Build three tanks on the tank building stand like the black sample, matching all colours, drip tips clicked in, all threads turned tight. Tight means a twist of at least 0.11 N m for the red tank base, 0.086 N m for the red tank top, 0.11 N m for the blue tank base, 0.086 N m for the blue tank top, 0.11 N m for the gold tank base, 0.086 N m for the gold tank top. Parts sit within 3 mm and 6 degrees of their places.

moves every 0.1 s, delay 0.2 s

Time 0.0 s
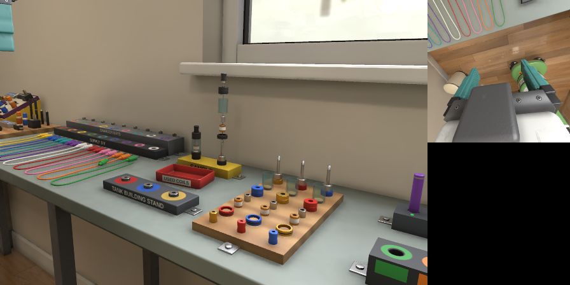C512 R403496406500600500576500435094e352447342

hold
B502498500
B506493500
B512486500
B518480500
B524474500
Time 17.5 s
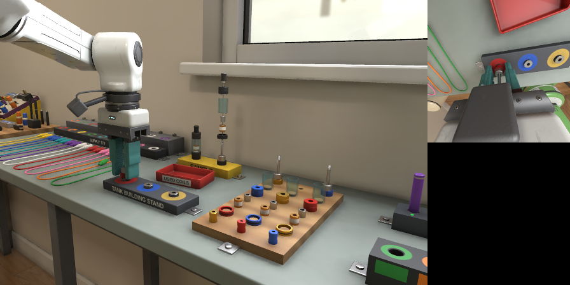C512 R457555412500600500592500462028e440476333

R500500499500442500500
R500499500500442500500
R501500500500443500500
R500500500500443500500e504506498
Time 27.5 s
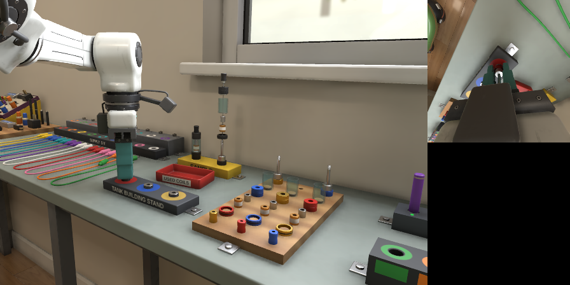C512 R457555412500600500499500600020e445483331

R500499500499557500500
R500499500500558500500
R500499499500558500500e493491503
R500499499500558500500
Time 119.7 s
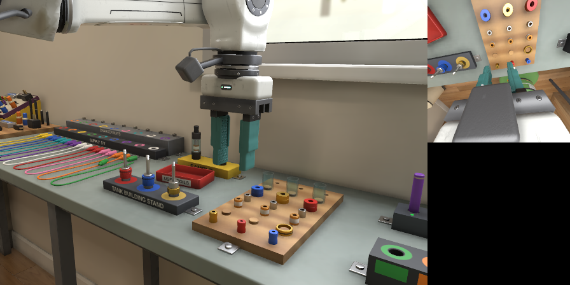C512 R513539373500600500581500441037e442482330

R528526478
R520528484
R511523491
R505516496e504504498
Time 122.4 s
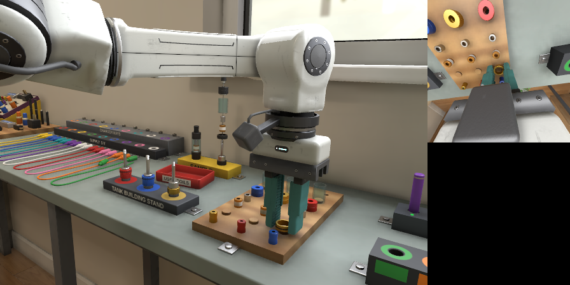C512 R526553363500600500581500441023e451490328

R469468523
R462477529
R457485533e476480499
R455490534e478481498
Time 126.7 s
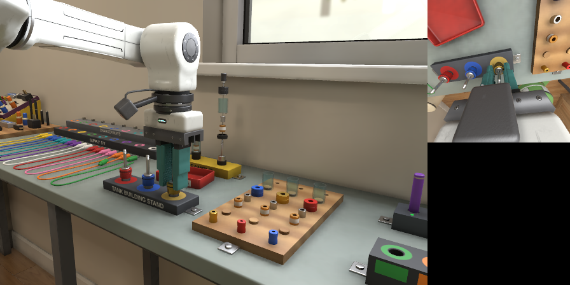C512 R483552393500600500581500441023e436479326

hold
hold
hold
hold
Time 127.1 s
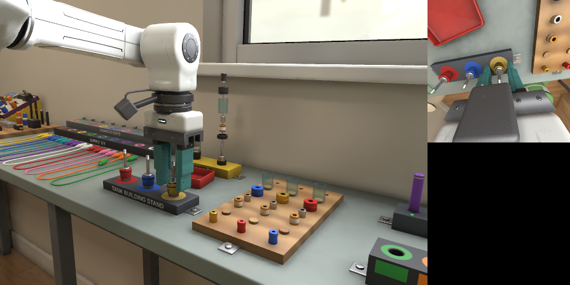C512 R483552393500600500581500441037e436479326

hold
R500490500
R500479500
R500466500e490485505
R503461499500500500489e490482507
R516466494
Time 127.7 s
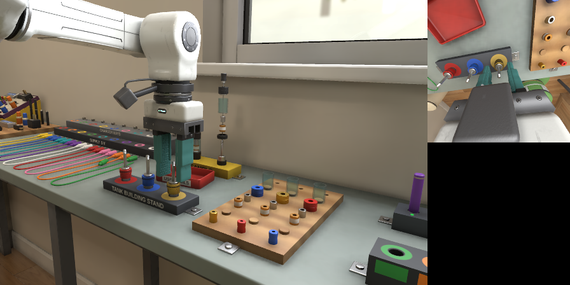C512 R483545393500600500581500441037e434476327

R532478489
R542493486
R543505486
R540517486
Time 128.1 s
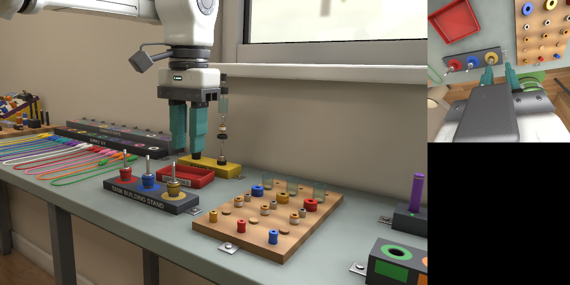C512 R495535390500600500581500441026e436474331

R536526488
R526531491e519514502
R516531494e513511500
R507525497
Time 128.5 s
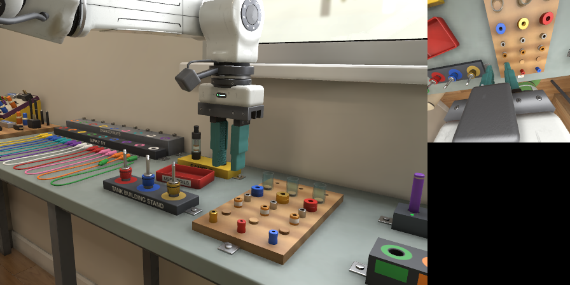C512 R509544385500600500581500441026e445480334

R503517499
R500507500
hold
R500500500
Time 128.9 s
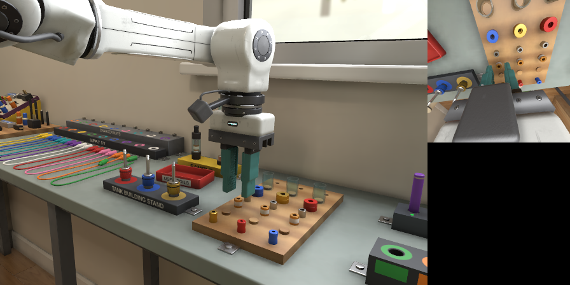C512 R511552385500600500581500441026e447483333

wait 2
R500506500
R500512500
R500512499
R500508499
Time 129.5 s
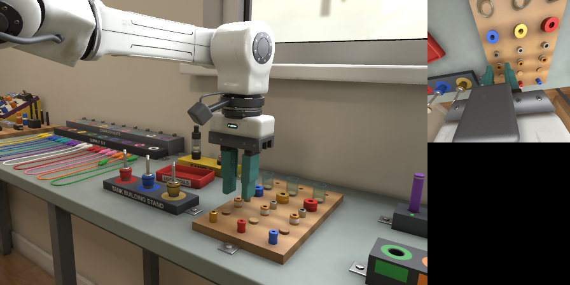C512 R511554385500600500581500441026e448484333

hold
hold
hold
R500500500500500500484
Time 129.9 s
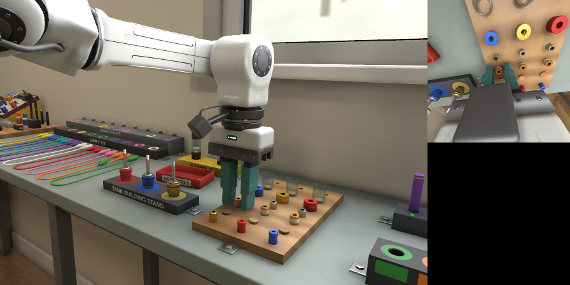C512 R511557385500600500581500441026e449485332

hold
hold
R500499500
hold
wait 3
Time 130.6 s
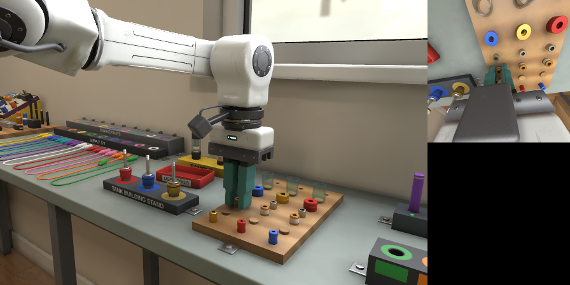C512 R511557385500600500581500441013e449485332

R500500500500500500497
R500500500500500500497
R500500500500500500497
R500500500500500500497
R500500500500500500506
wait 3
R500489500
R499477500
R493465504
R486461508
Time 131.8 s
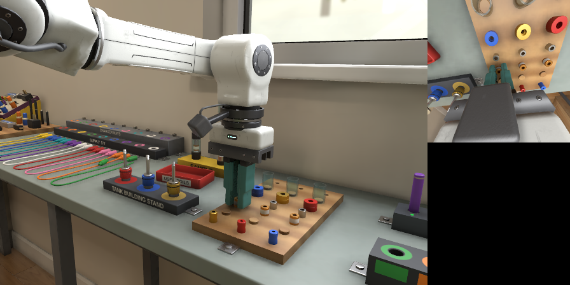C512 R511554385500600500581500441013e447483333

R472467516
R460478521e479481499
R454486525e480482498
R453491526e483485497
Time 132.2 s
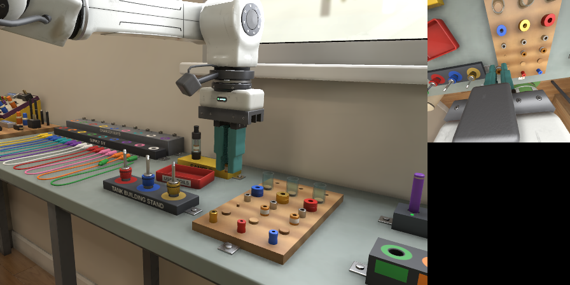C512 R503540389500600500581500441013e440476333

R452494527e486487497
R451496527e488488498
R452498527e491489500
R453500526e494490502
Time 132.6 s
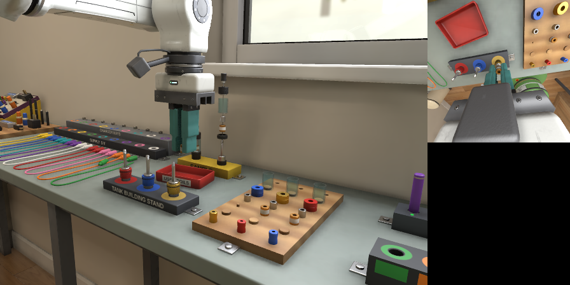C512 R482537399500600500581500441013e434470332

R458502523
R464503520
R474505514
R484506509
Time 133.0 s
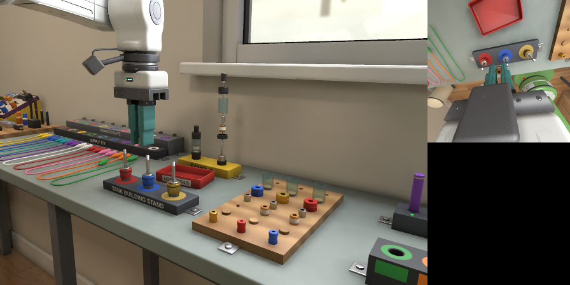C512 R463537409500600500581500441013e433467333

R493504504
hold
hold
hold
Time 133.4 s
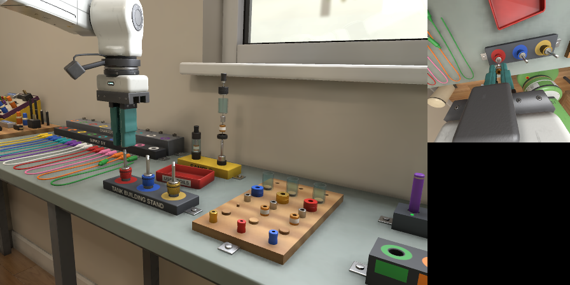C512 R457539412500600500581500441013e433467334

R500502500
R500503500
R500503500
R500502500
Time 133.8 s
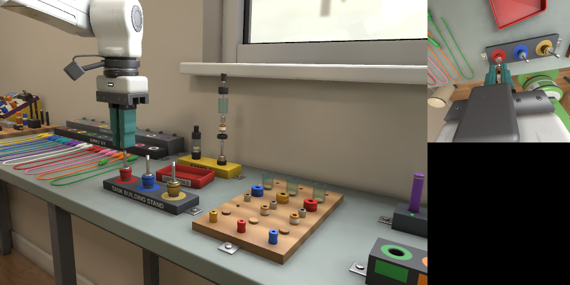C512 R457540412500600500581500441013e434467334

R501503500
R501503500
hold
hold
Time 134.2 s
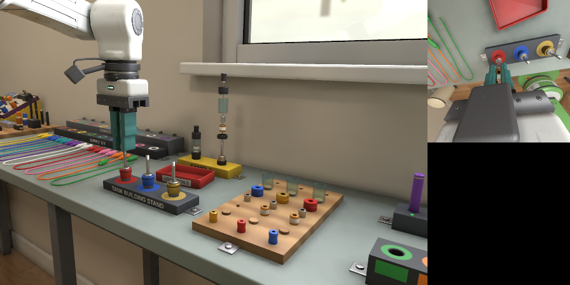C512 R457541412500600500581500441013e434468334

hold
R500505500
R500511500
R500516499
R500517499
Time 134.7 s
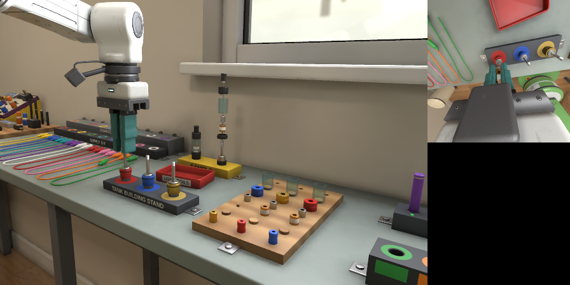C512 R457543412500600500581500441013e435469334

R500514500
R500509500
hold
hold
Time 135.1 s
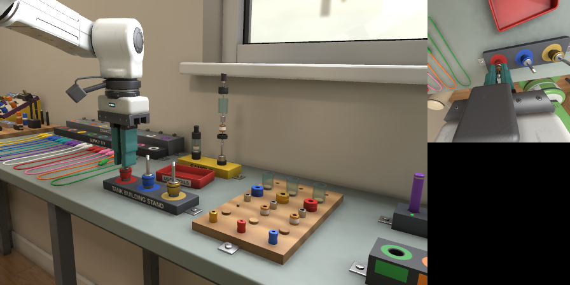C512 R457549412500600500581500441013e437471334

R500500500500500500513
hold
hold
hold
hold
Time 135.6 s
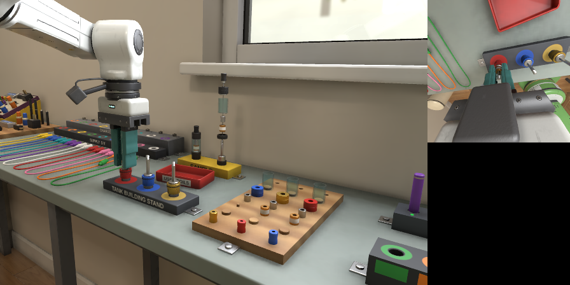C512 R457549412500600500581500441024e437471334

hold
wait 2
R500490500
R500478499e491489500
R502466498e488485499
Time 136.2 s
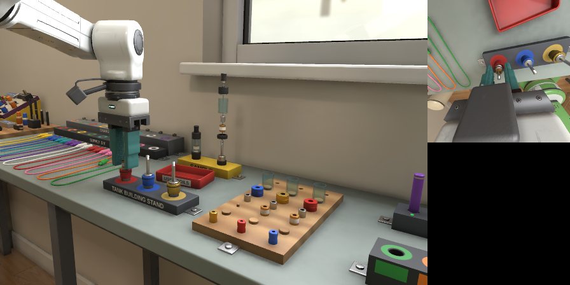C512 R457548412500600500581500441026e437471334

R508464495e489486499
R523475487e492494496
R537490478e497504495
R545499473e502510495
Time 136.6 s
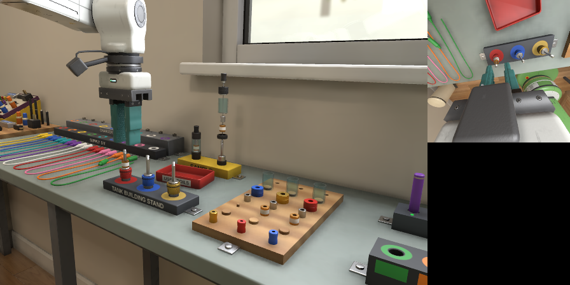C512 R461535410500600500581501441026e432466333

R545501473e505511497
R545503473e507510499
R545504473
R545505473
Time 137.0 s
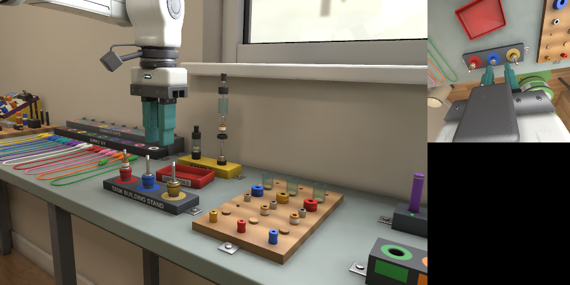C512 R481536399499600500581501441026e434470332

R545507473
R544509474
R544510474
R543514474e520513505
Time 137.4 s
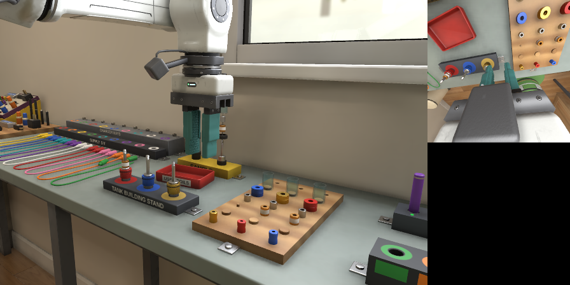C512 R500538389500600500581500441026e440476333

R541517476
R534521480
R526523484
R515521491
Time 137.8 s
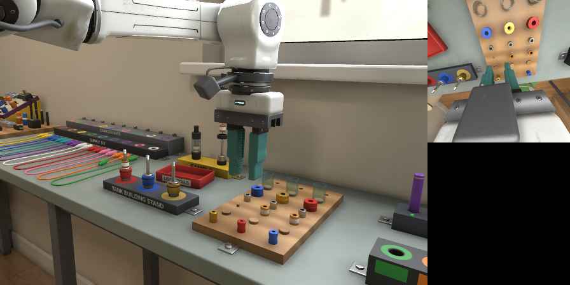C512 R517546380500600500581500441026e448482334

R507516495
R502508499
hold
hold
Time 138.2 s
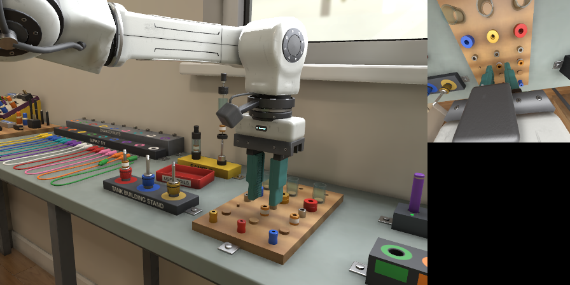C512 R522553377500600500581500441026e452486333

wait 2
R499506500
R499512499
R500512499
R500508500
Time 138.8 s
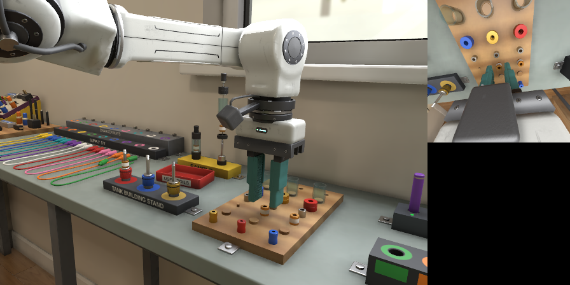C512 R521554377500600500581500441026e452486333

R500504500
hold
hold
R500500500500500500484
